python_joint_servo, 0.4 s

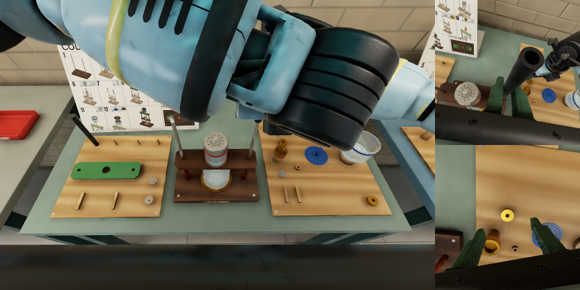R joints 104 35 -92 78 -97 80 -156, 581 -229 86, 0 1 -100, 35 -94 -1, 73. L joints 137 -2 -96 110 67 -94 113, 446 -81 320, 71 1 -70, 1 -100 0, 14. Torso joints 421. Base. Head 0 55. Camera 179 0 570, 57 0 -82, 0 -100 0
right.servo_j([1.821, 0.615, -1.608, 1.370, -1.687, 1.390, -2.729])
right.gripper.move(0.073)
left.servo_j([2.399, -0.032, -1.676, 1.924, 1.167, -1.634, 1.967])
left.gripper.move(0.014)
torso.move(0.421)
base.move(0.000, 0.000, 0.000)
head.move(-0.001, 0.960)

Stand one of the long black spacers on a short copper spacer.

left.servo_j([2.387, -0.035, -1.687, 1.930, 1.154, -1.633, 1.980])
left.gripper.move(0.000)
